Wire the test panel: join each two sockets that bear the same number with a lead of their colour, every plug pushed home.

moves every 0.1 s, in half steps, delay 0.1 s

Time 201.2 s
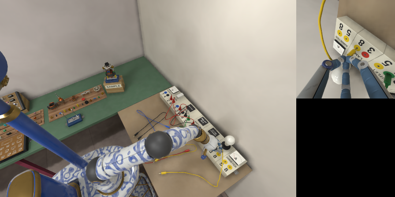C550 R585726337567573486473542587000t500494649i505505649m493505649e497625308

R500504500
R503504499
R503504499
R503504502
R503504502
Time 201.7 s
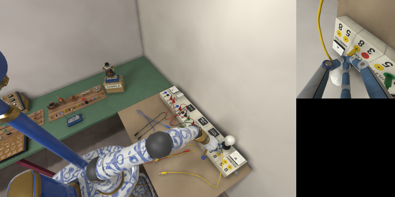C550 R585727337567573486473542587000t500494649i505505649m493505649e498626308

R503504502
R503504502
R502508501
R498512499
Rt500509495m510493494
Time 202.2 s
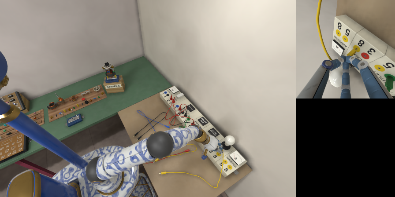C550 R586729337567573485473542587000t500494649i505505649m493505649e499627308

R498506499t500510495i489492493m511493493
Rt500511494i488491492m513493492
Rt500512494i487491492m514492492
Rt500513493i486490491m515492491
Rt500514493i485490490m516492491
Rt500516492i483489488m518491489
R500508500t500518490i481487485m521489486
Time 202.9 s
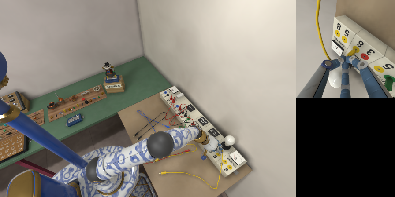C550 R586729337567573485473542587000t500494648i504504649m492503648e499627309

R500512500i480487485
R500514500501502503500t500514493i485489490m516492491
R500510500502502508500t500512494i488491492m514493492
R498510499508502523500t500510495i490492494m512495494
R501512498514502533500t500511494i489492492m513495493
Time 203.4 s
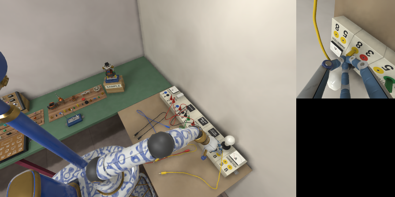C550 R586731337565574485473541587000t500494649i504504648m492503648e500628308

R502514501517500535500t500512494i488491492m514495493
R499516502515500531500t500513493i487490491m515495492
R499520502509500521500t500514493i486489490m517494491
R499528502t500513494i487490491m516495492
R503530499t500513493m516495491
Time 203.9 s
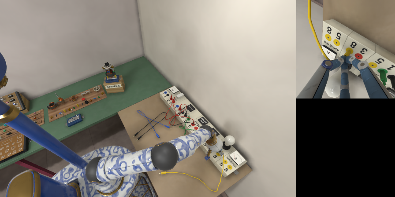C550 R586732338545589494466524591000t500494648i503505648m491501648e503633300

R503530499t500514493i486489490m518495491
R503532499t500515492i485488489m519495490
R503532499t500516492i484487488m520494489
Rt500517491i483487487m522493488
Rt500517490i483486486m523492487
